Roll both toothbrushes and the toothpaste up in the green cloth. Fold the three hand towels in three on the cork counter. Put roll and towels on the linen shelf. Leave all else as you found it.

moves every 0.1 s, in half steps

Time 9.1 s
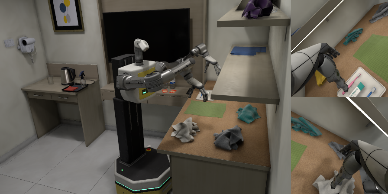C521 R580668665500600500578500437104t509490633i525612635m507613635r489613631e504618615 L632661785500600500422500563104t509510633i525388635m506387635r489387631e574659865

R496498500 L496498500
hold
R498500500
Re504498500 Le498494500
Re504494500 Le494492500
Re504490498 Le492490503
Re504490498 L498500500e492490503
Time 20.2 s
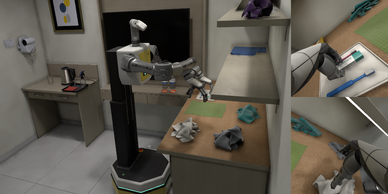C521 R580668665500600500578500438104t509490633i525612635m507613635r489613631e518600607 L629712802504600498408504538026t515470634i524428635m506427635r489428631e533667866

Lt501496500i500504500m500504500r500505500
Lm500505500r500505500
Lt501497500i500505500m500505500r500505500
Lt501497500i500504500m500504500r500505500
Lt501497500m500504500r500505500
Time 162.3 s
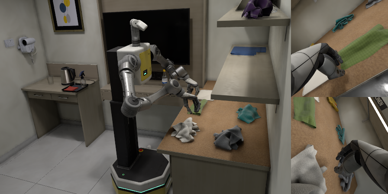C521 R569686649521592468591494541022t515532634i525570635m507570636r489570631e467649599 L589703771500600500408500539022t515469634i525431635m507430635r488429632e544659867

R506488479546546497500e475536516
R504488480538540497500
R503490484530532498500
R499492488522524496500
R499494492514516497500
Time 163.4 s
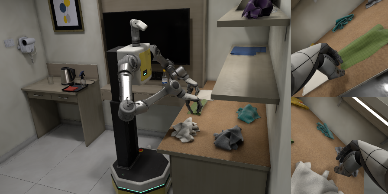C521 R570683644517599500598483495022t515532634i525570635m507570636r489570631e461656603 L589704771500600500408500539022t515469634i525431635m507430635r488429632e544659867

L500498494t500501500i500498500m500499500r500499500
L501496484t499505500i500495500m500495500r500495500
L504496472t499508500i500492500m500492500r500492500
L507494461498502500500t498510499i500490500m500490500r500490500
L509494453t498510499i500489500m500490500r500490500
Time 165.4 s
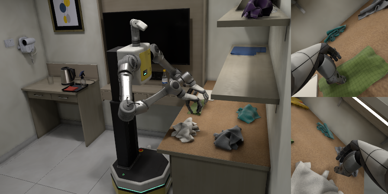C521 R570683644517599500598483496022t515532634i525570635m507570636r489570631e461656603 L598707736503600498410503542065t512490634i525409635m507409635r488408632e561676834

L498516500
L498518502
L498518502
L498520502
L500520502e498500502
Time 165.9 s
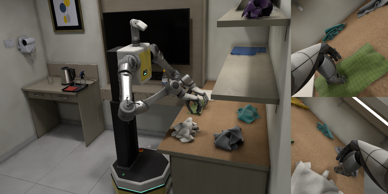C521 R570683644517599500598483496022t515532634i525570635m507570636r489570631e461656603 L598712736503600498409503542065t512490634i525409635m507409635r488408632e559677834

L498520502
L498516502
L498514502
L500508500
L498506500
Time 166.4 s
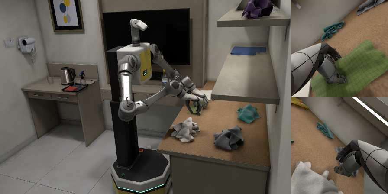C521 R570683644517599500598483496022t515532634i525570635m507570636r489570631e461656603 L598716736503600498410503542065t512490634i525409635m507409635r488408632e557678835

hold
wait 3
L500498502
L500498504
hold
hold
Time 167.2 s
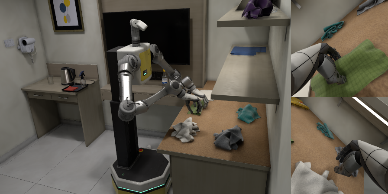C521 R570683644517599500598483496022t515532634i525570635m507570636r489570631e461656603 L598716736503600498410503542065t512490634i525409635m507409635r488408632e557678835

hold
Lt501495500i500504500m500503500r500503500
Lt501491500i500507500m500507500r500507500
Lt502489500i500510500m500510500r500510500
Lt502489500i500511500m500511500r500510500
Lt502490500i500511500m500511500r500510500
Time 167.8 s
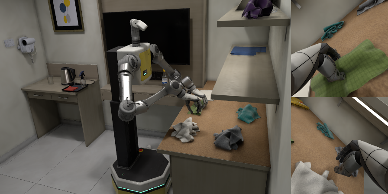C521 R570683644517599500598483496022t515532634i525570635m507570636r489570631e461656603 L598716736503600498410503542040t514477634i525421635m507421635r488420632e557678835

Lt501491500i500511500m500510500r500511499
Lt500497500i500507500r500506499
Lt501494499i500503499m500502499r500507499
Lt501486497i499506498m500504498r500506500
Lt502484497i499507498
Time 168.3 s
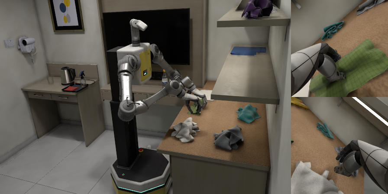C521 R570683644517599500598483496022t515532634i525570635m507570636r489570631e461656603 L598716736503600498410503542037t514479634i525425635m507425635r488427632e557678835

Lt502485498r501503499
L498500502t501486498r501504499
Lt501486498
Lt501486497r500503499
L498500502t501486497
L496500502t501486497
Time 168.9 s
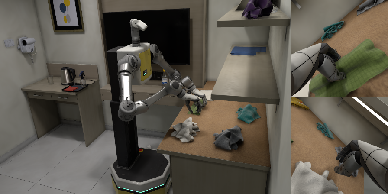C521 R570683644517599500598483496022t515532634i525570635m507570636r489570631e461656603 L598716737503600498410503542037t514478634i525425635m507426635r489427632e557678835

L496500502t501486498r500503499
L496500502t501486498
L496500502t501486498
Lt501486498r500502499
Lt501486498
L496502502t501486498
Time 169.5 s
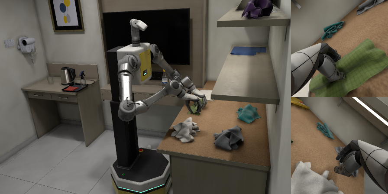C521 R570683644517599500598483496022t515532634i525570635m507570636r489570631e461656603 L597716737503600498410503542037t514478634i525425635m507425635r489426631e557678835

Lt501486497r500502500
Lt501486497
Lt501486498
Lt501487498
Lt501487498
Lt501487498
Lt501486498
Lt501486498
Lt501487498
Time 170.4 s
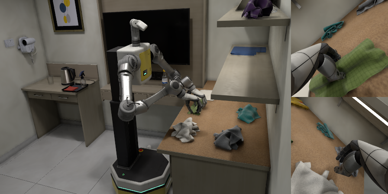C521 R570683644517599500598483496022t515532634i525570635m507570636r489570631e461656603 L597716737503600498410503542037t514477634i525424636m507425635r489426632e557678835

Lt501487498
Lt501487498
Lt501487498
Lt501487498
Lt501487498
Lt501487498
Lt501487498
Lt501487498
Lt501487498
Lt501487498
L498498502t501487498
L498494502t501487498
L500484502500500500500t501486498
L502474502t501486497
L502466502500500502500t501486497
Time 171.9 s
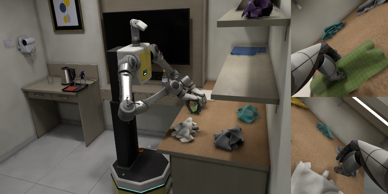C521 R570683644517599500598483496022t515532634i525570635m507570636r489570631e461656603 L597714737503600498410503542037t514478635i525425635m507425635r489426632e558677835

L502460502t501486497
L502456502502500502500t501486498
L502456502502498502500t501486498
L502460502t501486498e525484492
L500464502500498502500t501486497
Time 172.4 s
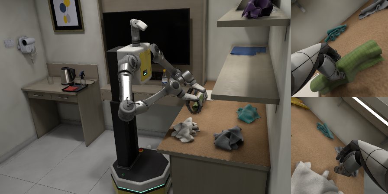C521 R570683644517599500598483496022t515532634i525570635m507570636r489570631e461656603 L598704737501600499409501542037t514478635i525425635m507425635r489426632e562674834

L500470502t501486497
L500476502502500502500t501486497
L500486502t501486497
Lt501486498
Lt501486498
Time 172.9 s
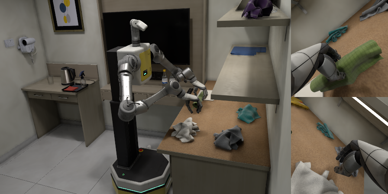C521 R570683644517599500598483496022t515532634i525570635m507570636r489570631e461656603 L599699738500600500409500541037t514478635i525425635m507425635r489426632e565672833

Lt501486498
Lt501486497
Lt501486497
Lt501486497
Lt501486497
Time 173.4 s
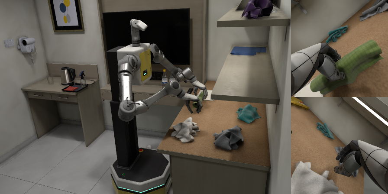C521 R570683644517599500598483496022t515532634i525570635m507570636r489570631e461656603 L599699738500600500409500541037t514478635i525425635m507425635r489426632e565672833

Lt501486497
Lt501486498
Lt501486498
Lt501486498
Lt501486497
